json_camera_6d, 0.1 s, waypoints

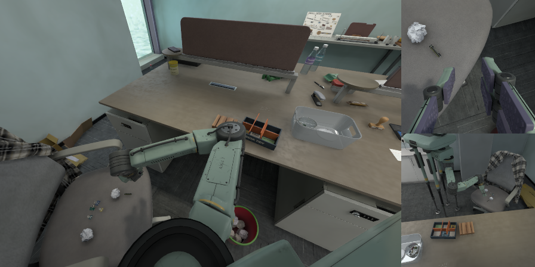R -311 195 676, -24 41 88, 66 -60 46, 33. Base. Camera 1335, 0 -70 -72
{"arm": {"position": [-0.311, 0.195, 0.676], "rotation": [-0.713, -0.690, 0.126, 0.659, -0.598, 0.455], "gripper": 0.033}, "base": [0.000, 0.000, 0.000]}

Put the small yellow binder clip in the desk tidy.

{"arm": {"position": [-0.356, 0.229, 0.681], "rotation": [-0.795, -0.596, 0.113, 0.560, -0.649, 0.515], "gripper": 0.033}, "base": [0.000, 0.000, 0.000]}
